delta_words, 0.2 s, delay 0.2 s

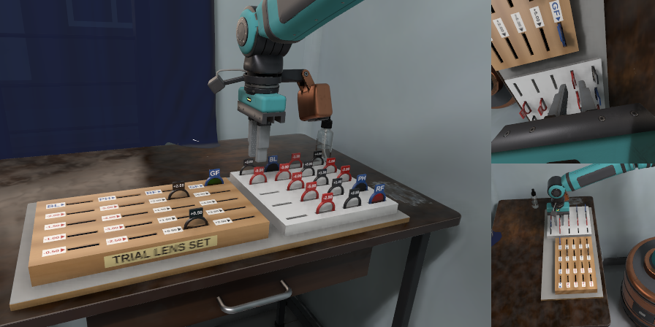R 34 242 704, 0 100 0, -41 0 91, 22. Camera 338, 2 35 94, 100 -4 0

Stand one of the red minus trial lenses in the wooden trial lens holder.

R right 5 down 5 away 2 tipaway 0
